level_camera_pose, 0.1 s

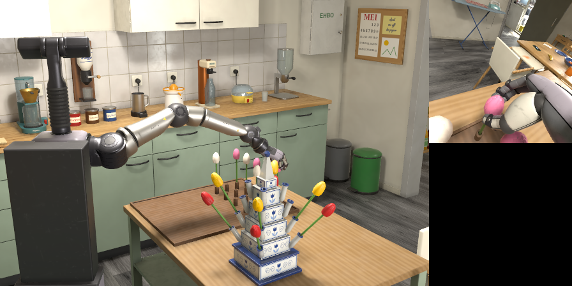R 253 659 1885, 19 88 43, 91 1 -42, 25, tips 13 18 105, 20 55 106, 5 56 105, -8 34 52. Base. Camera 833, 0 28 96, 100 1 0
R563665721519588543591501458025t500500500i500500500m500500500r500500500 B500500500

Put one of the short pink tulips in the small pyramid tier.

R563658721519588543591500458010t501507499i499496499m500497499r500501498
